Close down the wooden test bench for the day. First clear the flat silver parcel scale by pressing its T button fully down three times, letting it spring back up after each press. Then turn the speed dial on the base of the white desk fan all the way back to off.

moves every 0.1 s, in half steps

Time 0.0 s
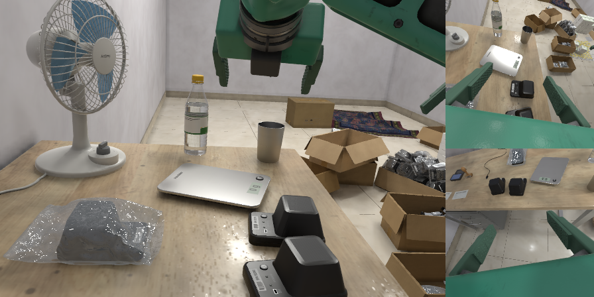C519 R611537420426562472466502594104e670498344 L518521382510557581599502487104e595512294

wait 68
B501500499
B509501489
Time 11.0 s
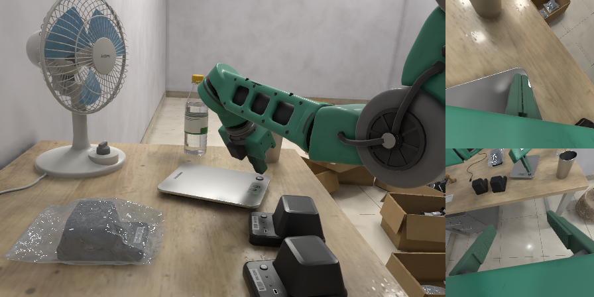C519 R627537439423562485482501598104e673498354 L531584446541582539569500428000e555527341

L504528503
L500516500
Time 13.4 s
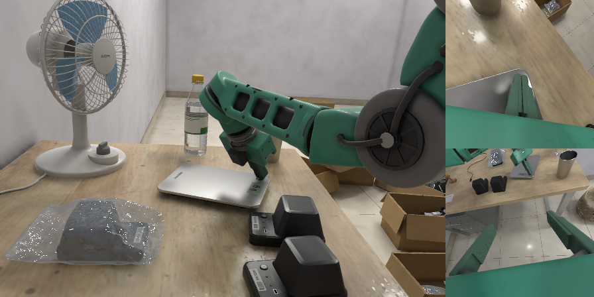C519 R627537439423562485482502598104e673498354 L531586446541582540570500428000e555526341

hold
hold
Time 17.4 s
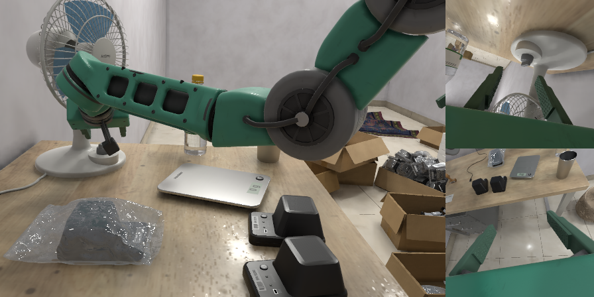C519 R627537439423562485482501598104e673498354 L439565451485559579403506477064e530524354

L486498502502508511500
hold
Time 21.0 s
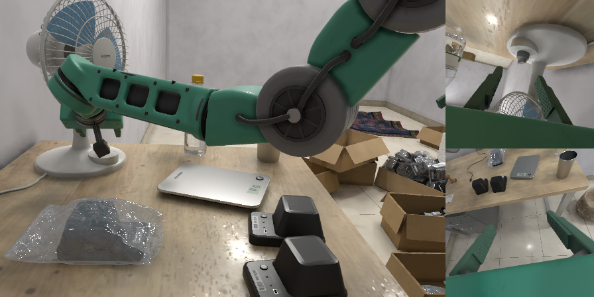C519 R627537439423562485482502598104e673498354 L436566452485557581402500482064e528524355

L489552547
L488554553
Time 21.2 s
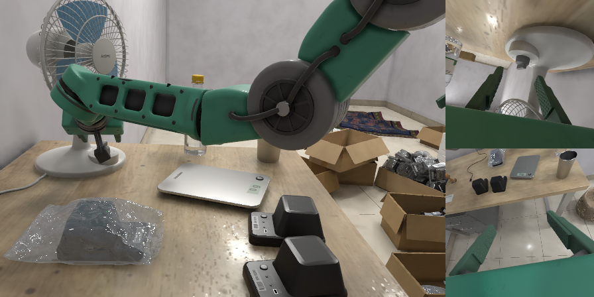C519 R627537439423562485482502598104e673498354 L435571456486557581402500482059e525522358

L489544545
L495530532500498500500
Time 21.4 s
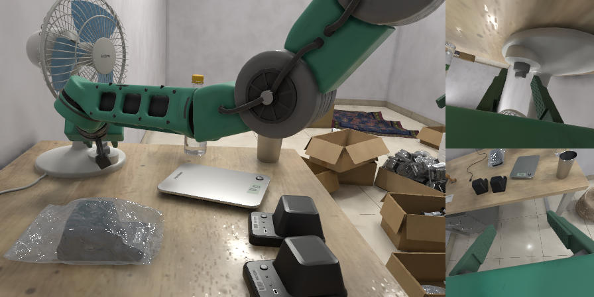C519 R627537439423562485482501598104e673498354 L434575461486557581402500482045e521520361

L497516516
hold
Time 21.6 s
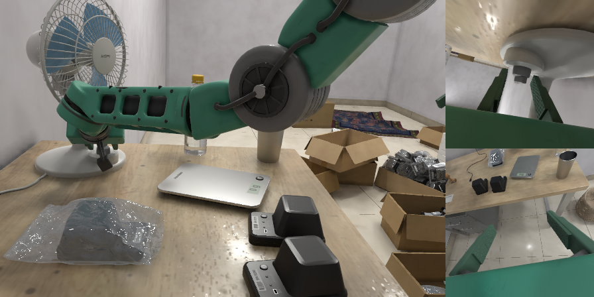C519 R627537439423562485482501598104e673498354 L433577463485557581402501482045e520519362

hold
L500500500500500500482
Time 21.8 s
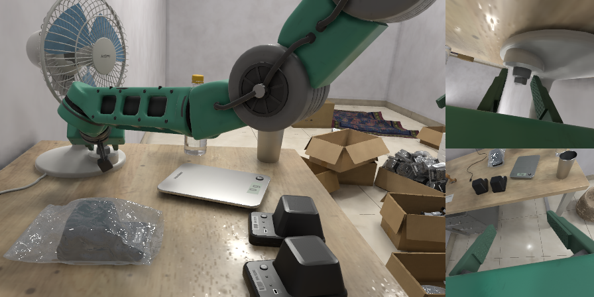C519 R627537439423562485482502598104e673498354 L433577463485557581402500482045e520519363

hold
L500502502
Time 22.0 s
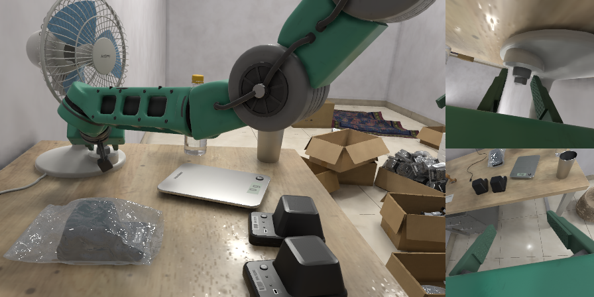C519 R627537439423562485482502598104e673498354 L433578463485557581402500482045e520519363

hold
hold
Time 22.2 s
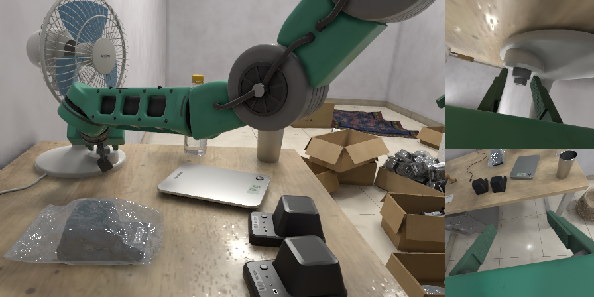C519 R627537439423562485482502598104e673498354 L433578463485557581402500482043e520519363

hold
hold
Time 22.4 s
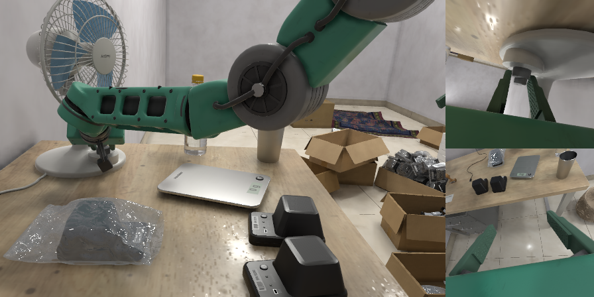C519 R627537439423562485482502598104e673498354 L433578463485557581402500482031e520519363

hold
hold
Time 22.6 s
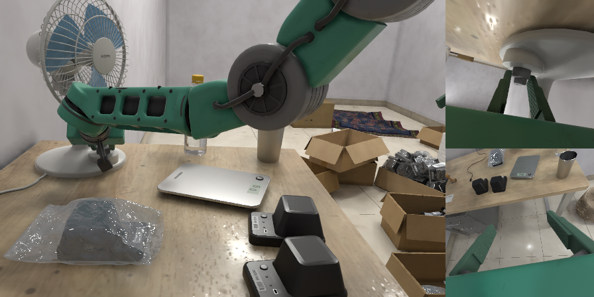C519 R627537439423562485482502598104e673498354 L433578463485557581402500482031e520519363

hold
hold
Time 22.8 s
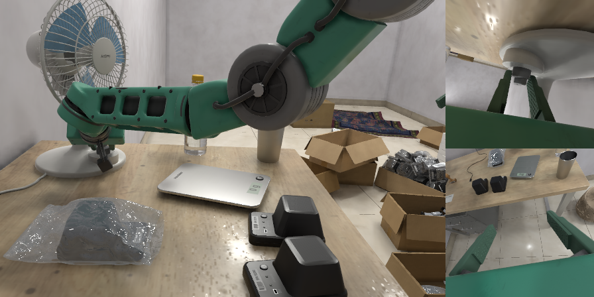C519 R627537439423562485482502598104e673498354 L433578463485557581402500482030e520519363

hold
L502500498
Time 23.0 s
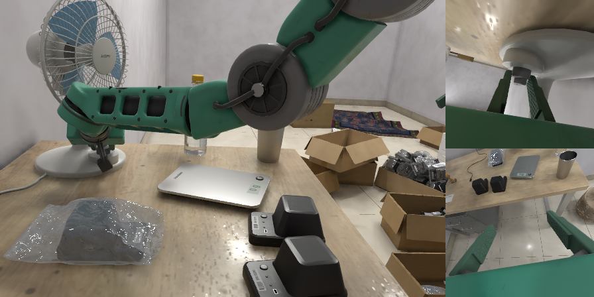C519 R627537439423562485482502598104e673498354 L433578463485557581402500482030e520519363

hold
hold
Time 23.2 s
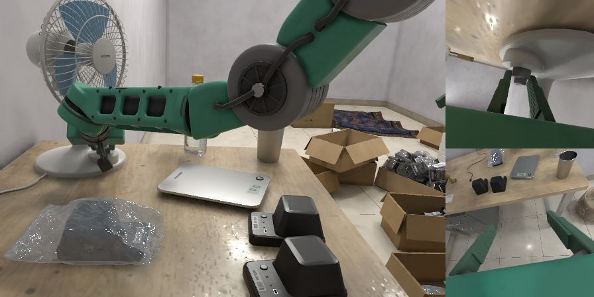C519 R627537439423562485482502598104e673498354 L433578463485557581402500482030e520519363

hold
hold
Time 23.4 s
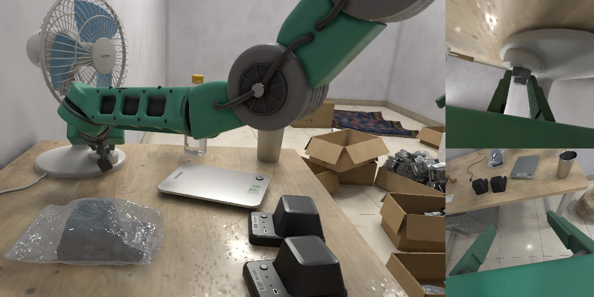C519 R627537439423562485482502598104e673498354 L433578463485557581402500482030e520519363

L500500498500490500500
L498500498500480500500
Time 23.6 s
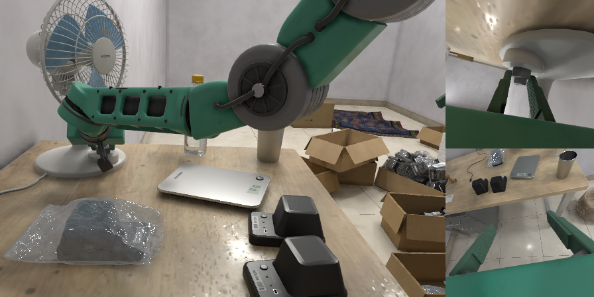C519 R627537439423562485482502598104e673498354 L433578463484557580402500480030e521519362

L497502495500468500500
L497502495500462500500
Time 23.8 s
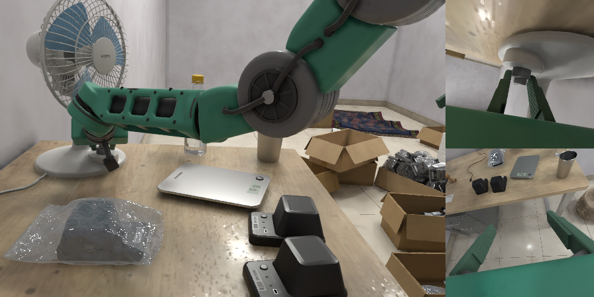C519 R627537439423562485482502598104e673498354 L433578463476557578405500470030e524521361

L495502495500458500500
L497502495500458500500
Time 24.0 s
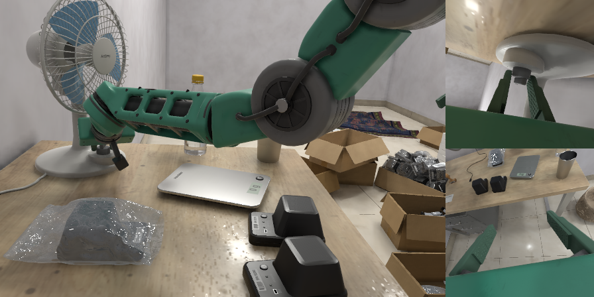C519 R627537439423562485482502598104e673498354 L432578463465557574410500457030e528523360

L497502493500458500500
L497502493500458500500
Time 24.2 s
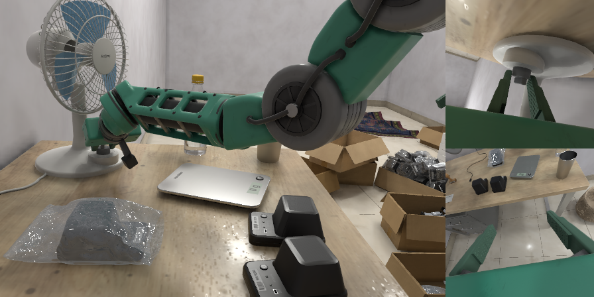C519 R627537439423562485482502598104e673498354 L431578463454557568417500444030e532524360

L497502493498458500500
L497502493498458498500
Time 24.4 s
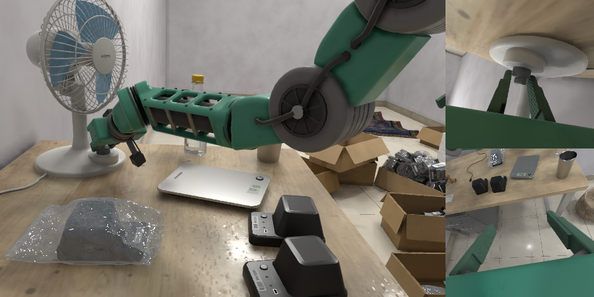C519 R627537439423562485482501598104e673498354 L431578462445557561426500433030e534524360

L499502494500458500500
L499502492500458500500
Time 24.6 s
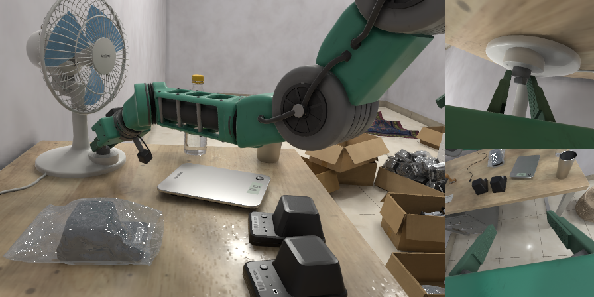C519 R627537439423562485482501598104e673498354 L430578462439558555433500425030e535524361

L499502492500458500500
L499504492500456498500
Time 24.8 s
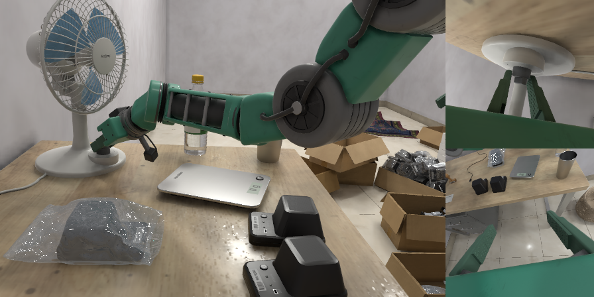C519 R627537439423562485482501598104e673498354 L430577461430557543448500415030e535524363

L499502492500456498500
L501502492500456498500
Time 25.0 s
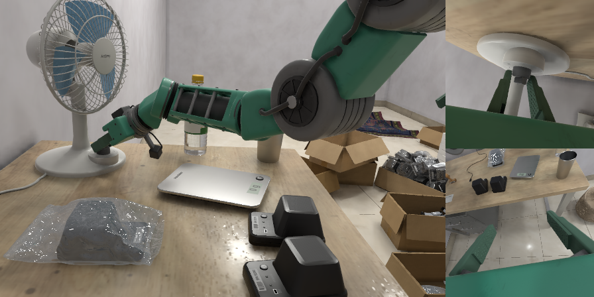C519 R627537439423562485482501598104e673498354 L430577461424557532461500408030e534523367

L501502492500458500500
L501502492500458500500
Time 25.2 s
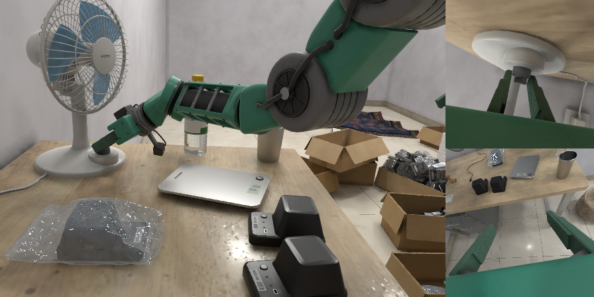C519 R627537439423562485482501598104e673498354 L429577460421557521474501403030e533521371

L501502492498456500500
L503502492498458498500
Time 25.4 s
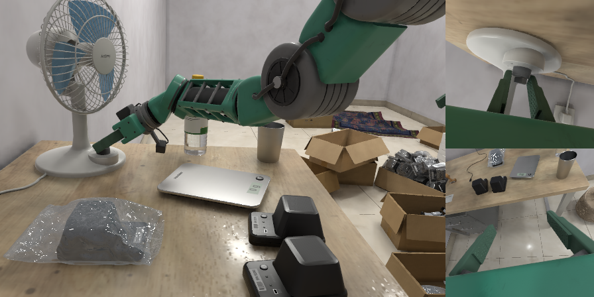C519 R627537439423562485482501598104e673498354 L429577459418557510489501401030e531518376

L503502492498464500500
L503502494500470500515
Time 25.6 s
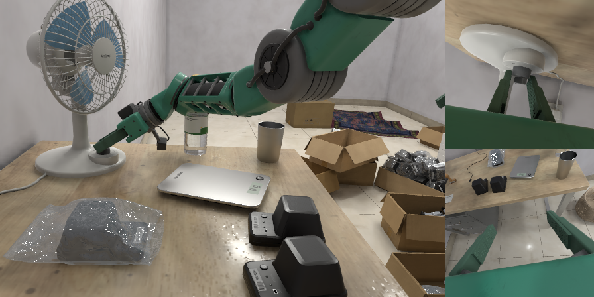C519 R627537439423562485482501598104e673498354 L429577459418557499501500400031e529514382

L505502497500480500500
L505502497
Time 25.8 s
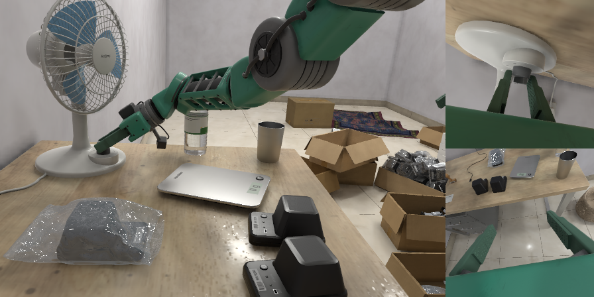C519 R627537439423562485482501598104e673498354 L429577458418557493509500400030e527511386

hold
hold
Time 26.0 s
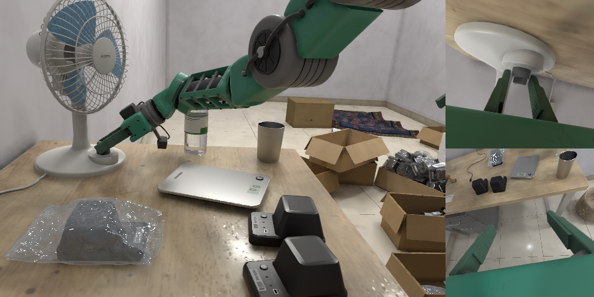C519 R627537439423562485482501598104e673498354 L429578458418557492510500400035e527511386

L498500500500498500500
hold
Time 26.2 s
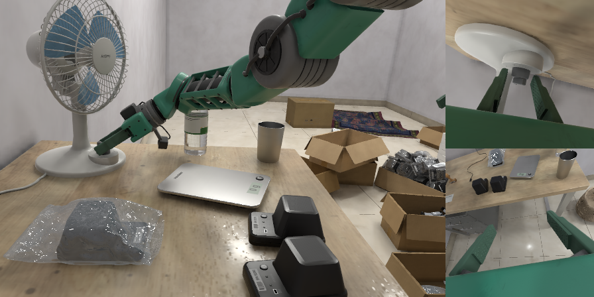C519 R627537439423562485482502598104e673498354 L430578458418557492510500401045e527510386

hold
hold
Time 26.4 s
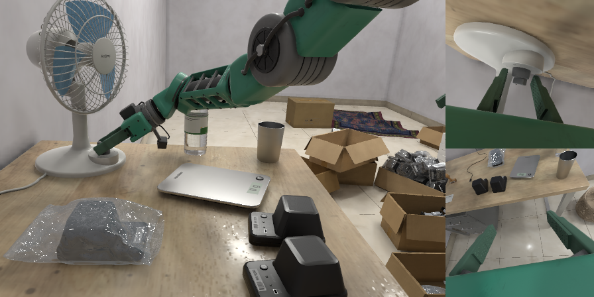C519 R627537439423562485482502598104e673498354 L429578458418557491510500401045e527510387

hold
hold
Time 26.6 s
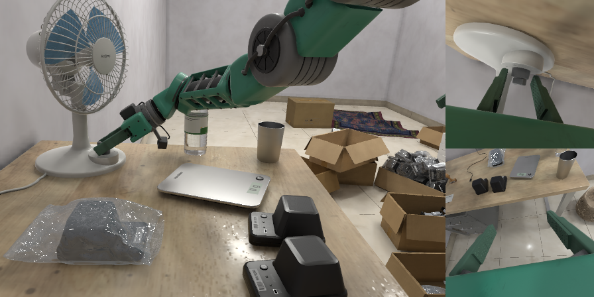C519 R627537439423562485482502598104e673498354 L430578458418557491511500401045e527510387

L500498502
L500498502
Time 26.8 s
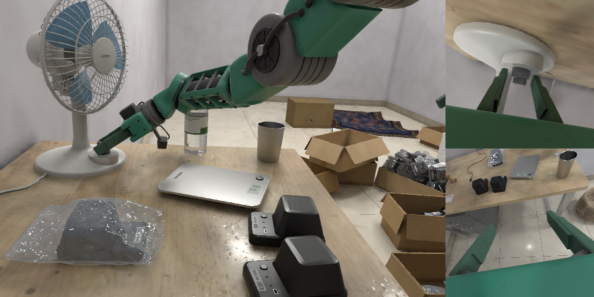C519 R627537439423562485482502598104e673498354 L429578458418557491511500401045e527510387

hold
hold
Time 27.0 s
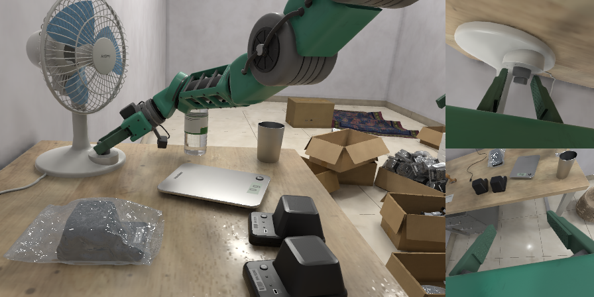C519 R627537439423562485482502598104e673498354 L429578458418557491511500401045e527510387

hold
hold
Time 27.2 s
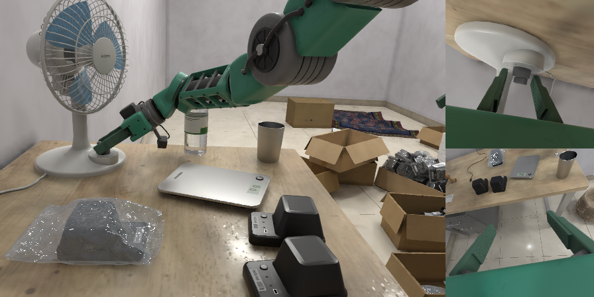C519 R627537439423562485482502598104e673498354 L429578458418557491511500401045e527510387

L516484501
L538468504500500500540
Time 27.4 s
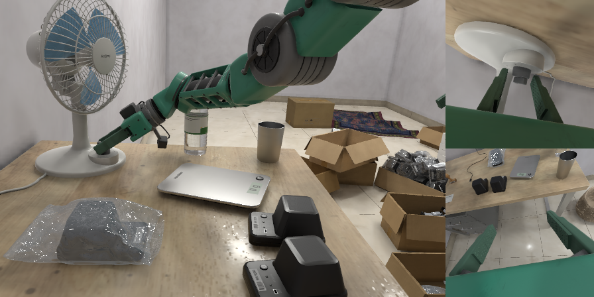C519 R627537439423562485482502598104e673498354 L430577458418557491511500401045e528511386

L564448508500500500540
L580442509500500500540
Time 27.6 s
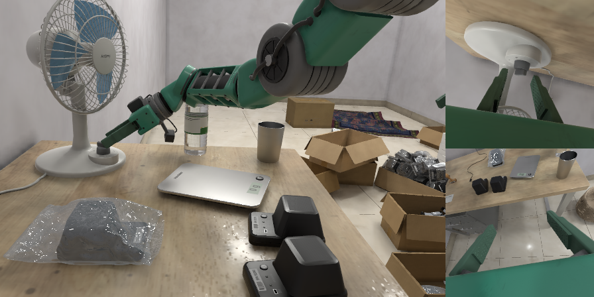C519 R627537439423562485482502598104e673498354 L436572459418557492510500401045e531514383

L586432510500500500540
L584434509500500500540
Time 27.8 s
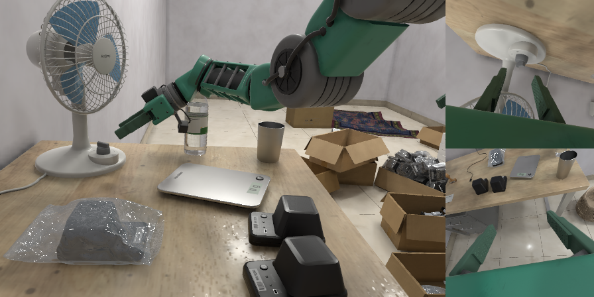C519 R627537439423562485482502598104e673498354 L444566460418557492510501401054e536517380

L568444507500500500540
L550458506500498500540
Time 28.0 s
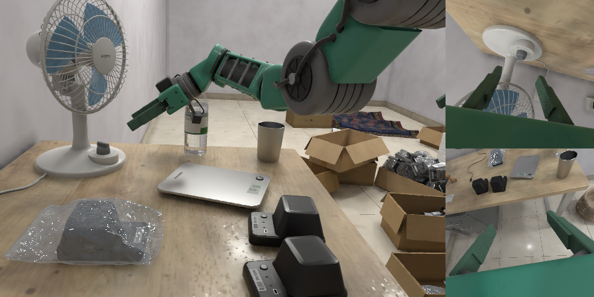C519 R627537439423562485482502598104e673498354 L450561460418557492510501400067e539518378

L526478502498498500533
L510492502
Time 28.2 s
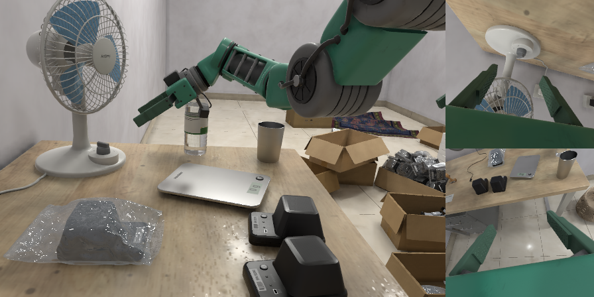C519 R627537439423562485482502598104e673498354 L455557461419557492510501401089e540519378

hold
hold
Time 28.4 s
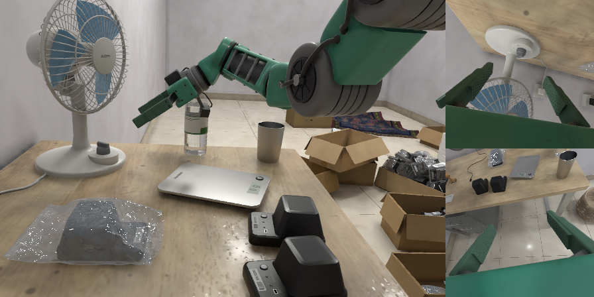C519 R627537439423562485482502598104e673498354 L455557461419557492510500401104e540518378

hold
hold
